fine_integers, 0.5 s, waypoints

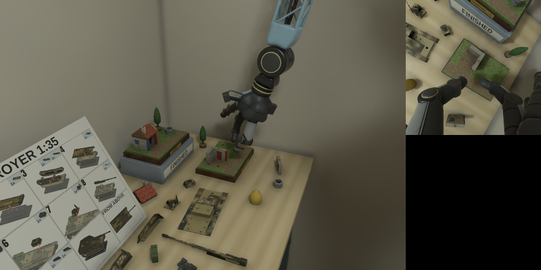R 609 393 93, 14 32 -94, 99 -6 12, 27, tips 0 -26 176, 30 125 156, 0 24 178, -30 124 157. Camera -302 631 610, 88 -13 -47, -15 -99 -1
60930,39285,9346,-21354,-20480,-4949,2651,0,-2600,17568,3034,12489,15645,0,2381,17777,-3034,12433,15717

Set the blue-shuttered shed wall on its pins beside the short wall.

59079,34040,9799,-14833,-26260,-3117,2676,0,-2549,17622,3034,12419,15675,0,2394,17772,-3034,12367,15771
